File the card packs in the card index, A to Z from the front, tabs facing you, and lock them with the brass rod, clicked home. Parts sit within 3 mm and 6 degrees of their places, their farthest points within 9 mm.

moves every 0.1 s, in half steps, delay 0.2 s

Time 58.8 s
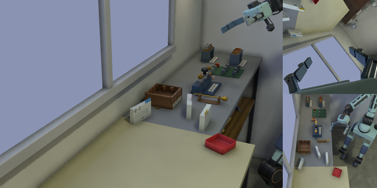C523 R592582615423526441547461421138e726527660

hold
B501501497
B504505490
B507510481
B511516471
B515520462
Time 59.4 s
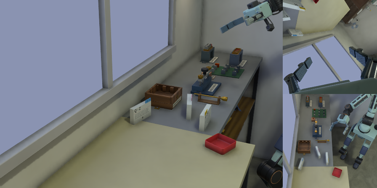C523 R592582616422526443546461420138e726527658

B518524454
B521528447
B524531441
B525532437
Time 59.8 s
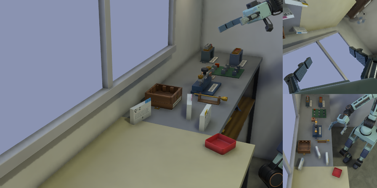C523 R588582620416526453536461415138e726527647

B526533434
B528535430
B527535432
B527534434
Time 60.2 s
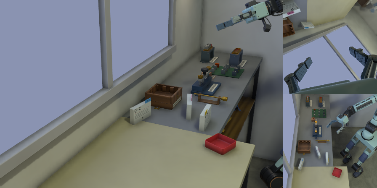C523 R584582627408526470518461410138e725527627

B526533435
B524531439
B522529443
B519525451
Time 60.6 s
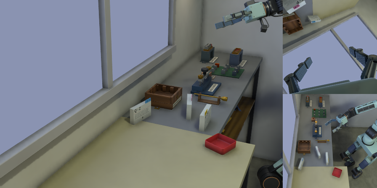C523 R581582635404526489500461408138e719527607

B516521459
B513517466
B510513475
B506508485
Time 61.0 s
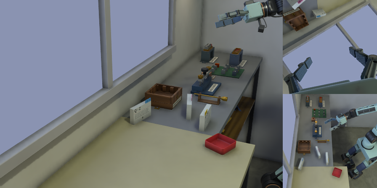C523 R579582641403526503487461409138e712527593

hold
hold
B500500500
R499502499501500499500
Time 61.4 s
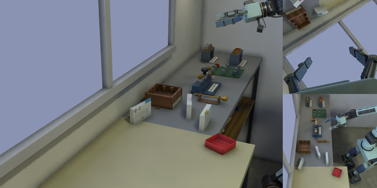C523 R579582643404526507483461409138e709527588

R496508493506496495500
R492520486513492491500
R488534476523486484500
R483548464533478477500
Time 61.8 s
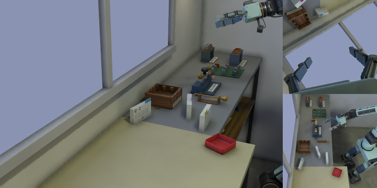C523 R579583642404528506484464408138e708527588

R483560458540472473500
R484574454549466468500
R487584451558460465500
R492590453563454462500
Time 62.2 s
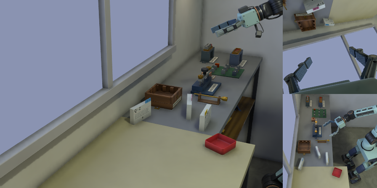C523 R576595634410544499497492400138e703526588

R496594457565446461500
R500596462568438458500
R502596468569432460500
R505592473568430464500
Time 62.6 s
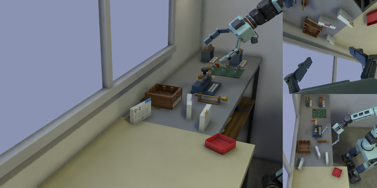C523 R574614625427568496538535414138e692524587

R505588476568422464500
R501580480566420465500
R495572483560418468500
R492564483553420472500e438508501
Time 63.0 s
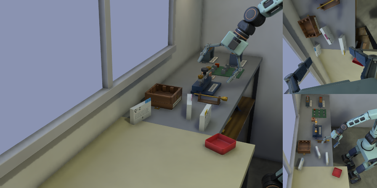C523 R575634619449586501583550473138e677523587

R488556481547422477500e445510505
R485550481542424480500e449510504
R482546473537426481500e450512503
R481540474533434485500e456512503
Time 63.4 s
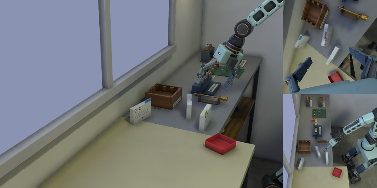C523 R573647615462592511585530544138e663525586

R482534475526442489500e463510502
R484528477519452491500e469510502
R486522480514462492500e477508502
R491516484510472496500e484506504
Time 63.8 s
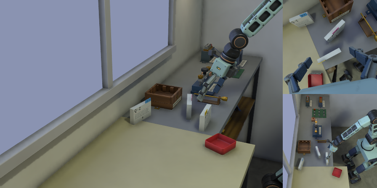C523 R569656609466593515555507583138e653527587

R495510489506484497500
R499504496501494499500
hold
hold
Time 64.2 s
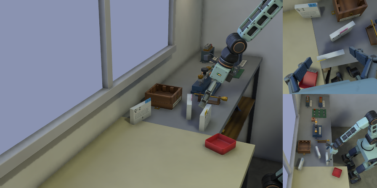C523 R567659606466593515540500592138e649529587

hold
R499512499500498500500
R496526498
R496542498500498500500
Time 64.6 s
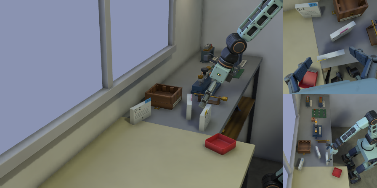C523 R567659606466593514539500592138e649529587

R499552499
R500548500
R500538500
R500528500
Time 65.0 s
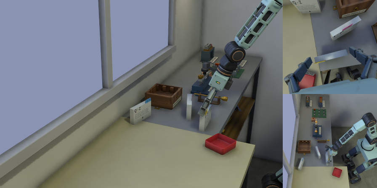C523 R566668606466593514538500592138e642532587

R501520501
R500510500
hold
hold
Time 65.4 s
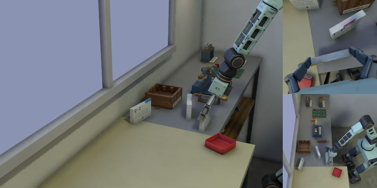C523 R566674606466593514538500592138e636535586

R500500500501500501481
hold
hold
hold
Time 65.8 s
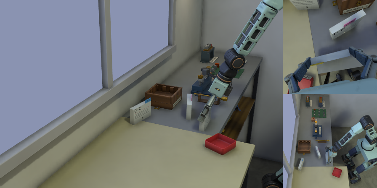C523 R566674606465593514538500592138e636535585

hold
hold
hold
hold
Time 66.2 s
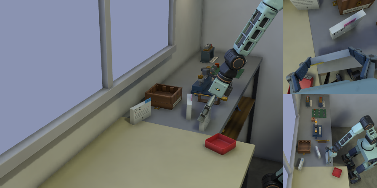C523 R566674606465593514538500592129e636535584

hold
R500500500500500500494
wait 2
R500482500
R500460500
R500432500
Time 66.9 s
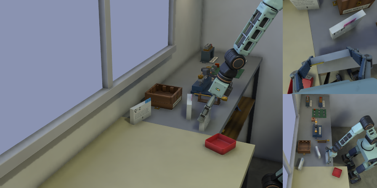C523 R566674606465593514538500592124e636535584

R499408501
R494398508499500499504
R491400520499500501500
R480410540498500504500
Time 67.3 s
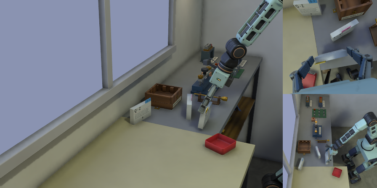C523 R566661606465592515538500592125e647529586

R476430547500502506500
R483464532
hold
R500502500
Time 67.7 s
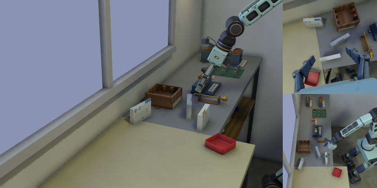C523 R563641613463592514539501592119e658526588

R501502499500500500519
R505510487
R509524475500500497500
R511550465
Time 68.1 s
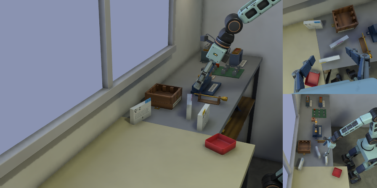C523 R562640614463592514539501592122e659526589

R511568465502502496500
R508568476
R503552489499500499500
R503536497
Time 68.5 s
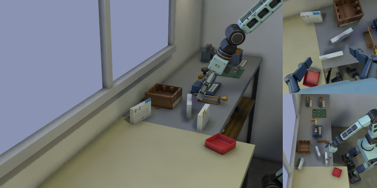C523 R565652607465592515539500592138e654527587

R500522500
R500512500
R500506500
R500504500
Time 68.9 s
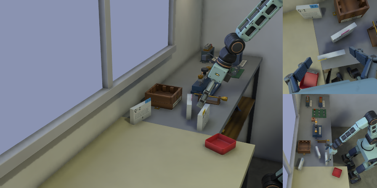C523 R565659606465593514539500592138e648529587

hold
hold
hold
R503520500
R503540500
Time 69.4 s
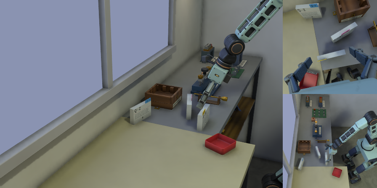C523 R565660606465593514539500592138e647530587

R500552500
R499552501
R500544500
R500530500
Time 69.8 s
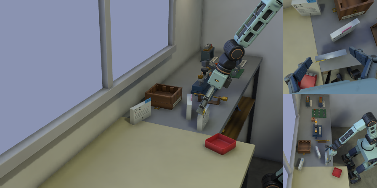C523 R565667606465593514539501592138e642532587

R500514500
hold
hold
R501500501501500499478
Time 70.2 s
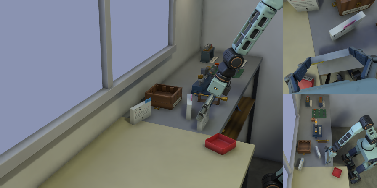C523 R565674606465593514539501592138e635535586

hold
R500500500
hold
hold
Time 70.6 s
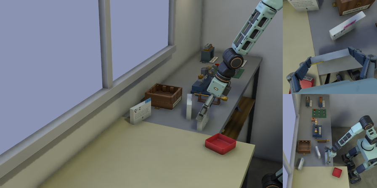C523 R565674606466593515539500592128e635535585

hold
hold
hold
R500482500
R500460500
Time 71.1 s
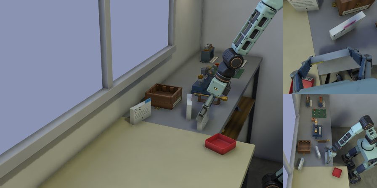C523 R565674606466593515539500592124e635535585

R500432500
R499412501
R496402507499500501500
R491402517500500503500
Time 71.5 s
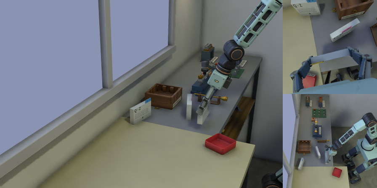C523 R565663607466593515539500592124e642532586

R480408538500500506500
R473422556500500508500
R464446575501502510500
R459468588501502510500
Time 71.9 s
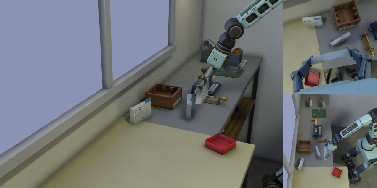C523 R562642612463592515539501592124e656526588

R456486593501502510500
R456494596502502511500
R456498596502502511500
R456500593502502511500
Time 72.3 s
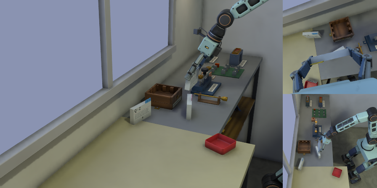C523 R553636631457589515540504591124e654528594

R456504593502504511500
R457512592501502510500
R461532584501502507500
R468550571503502506500
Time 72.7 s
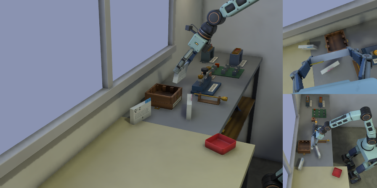C523 R543637651451585517542506591124e646533605

R482556539
R494552511
R500538497
R500524497
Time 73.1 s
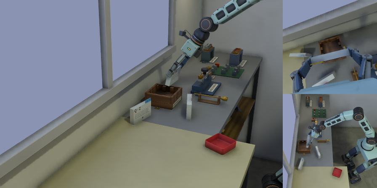C523 R537647664448584518542507590124e639541616

R501512499
R501508499
hold
R500502500
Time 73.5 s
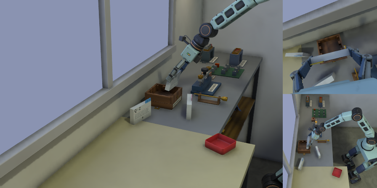C523 R537652664448584518542506590124e637543618

hold
hold
hold
R497502497
R493508496
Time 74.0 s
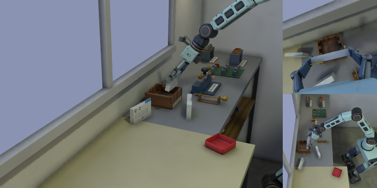C523 R537652664448584518542507590124e636543618

R494518497501500501500
R500522500
R504516502503500500500
R506508503506500497500
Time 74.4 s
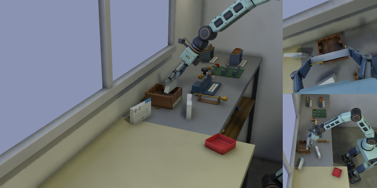C523 R536655663448583518542506590124e635544618

R503504500507500496500
R502504496509500495500
R504508496
R506512495500500497500
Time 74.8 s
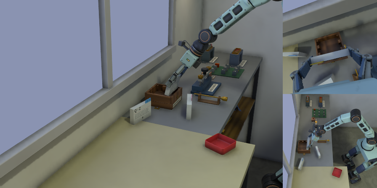C523 R536657663449583522542502591124e633545617

R497520500495500491500
R489524502492500483500
R487528504491500478500
R491522503492500483500
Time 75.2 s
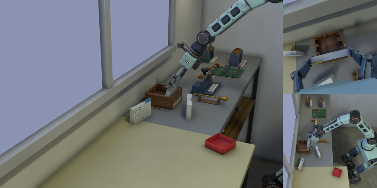C523 R536661663454587521542500591124e630546615

R494516503495500489500
R496514501497500494500
hold
hold
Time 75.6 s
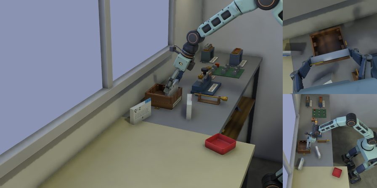C523 R534666664465592516542500591124e623552616

hold
R500500500500500500514
hold
hold
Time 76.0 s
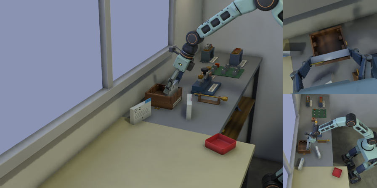C523 R534666664465592516542500591124e622553616

hold
R500490500
R500472500
R500446500
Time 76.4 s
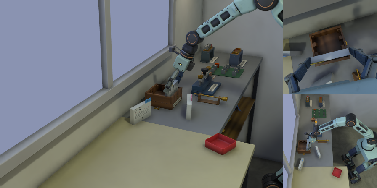C523 R534666664465592516542500591138e622553616

R501422499
R512416481500494500500
R530438447500484500500
R545466422500478500500
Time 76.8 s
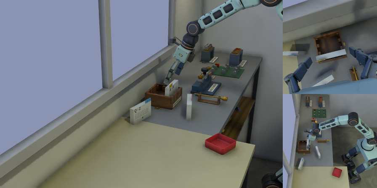C523 R535653663465592516542500591138e626549614

R551488411500474500500
R552510410497472500500
R551526414497472500500
R539540433500478500500
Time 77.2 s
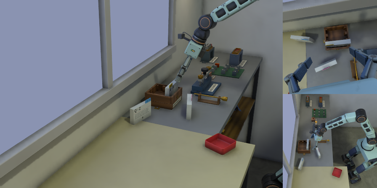C523 R545646646462592511525499597138e638538608

R524548458
R510548482499496499500
R502532496
R500518500
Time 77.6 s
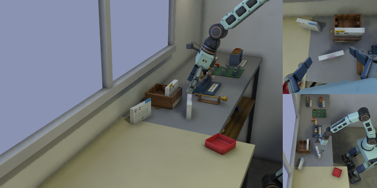C523 R552655634461592506513499599138e643535606

R500510500
R501508501
hold
R500502500
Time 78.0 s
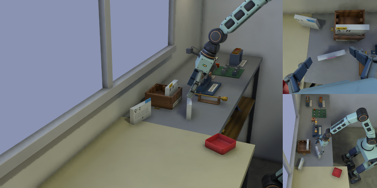C523 R552659634461592505512500599138e641536608

hold
hold
hold
R500518500
R500538500
